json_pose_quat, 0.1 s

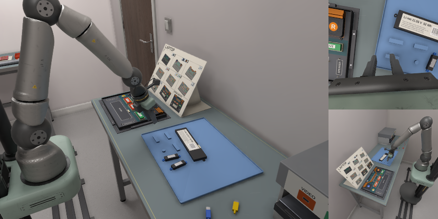R 481 66 93, 31 5 -95, 25 -97 3, 31. Base. Camera 166 -793 648, 35 80 -49, 90 -43 -5
{"arm": {"position": [0.481, 0.066, 0.093], "rotation": [0.004, -0.979, -0.126, -0.157], "gripper": 0.031}, "base": [0.000, 0.000, 0.000]}

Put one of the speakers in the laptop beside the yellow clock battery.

{"arm": {"position": [0.483, 0.003, 0.087], "rotation": [-0.005, -0.987, -0.026, -0.158]}}
